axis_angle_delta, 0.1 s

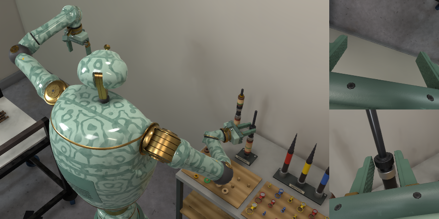R 589 -376 227, 81 -59 -3, -59 -81 1, 33. L 372 459 478, 0 0 -100, 0 100 0, 110. Base. Camera -656 -718 1536, 60 40 -69, 55 -84 -1

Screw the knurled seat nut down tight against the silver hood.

right position: 0.0 0.0 0.1; rotation: -0.56 -0.81 0.17 1.2
left position: 0.0 0.0 0.0
base: 0.0 0.0 0.0
